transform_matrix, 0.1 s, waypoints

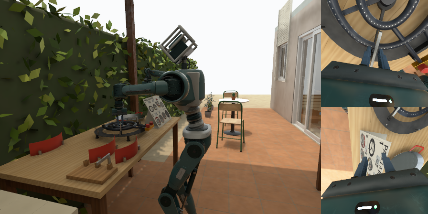R 439 -367 306, -1 1 -100, 93 37 0, 41. L 524 13 117, -1 0 -100, -86 -51 1, 21. Base. Camera -239 1263 471, 32 -93 -16, -95 -32 -3
right matrix: -0.367 0.930 -0.007 0.439 0.930 0.367 0.008 -0.367 0.009 -0.003 -1.000 0.306; gripper: 0.041
left matrix: 0.506 -0.863 -0.010 0.524 -0.863 -0.506 0.000 0.013 -0.005 0.009 -1.000 0.117; gripper: 0.021
base: 0.000 0.000 0.000

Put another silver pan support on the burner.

left matrix: 0.502 -0.865 -0.008 0.525 -0.865 -0.502 0.004 0.013 -0.007 0.005 -1.000 0.117; gripper: 0.025
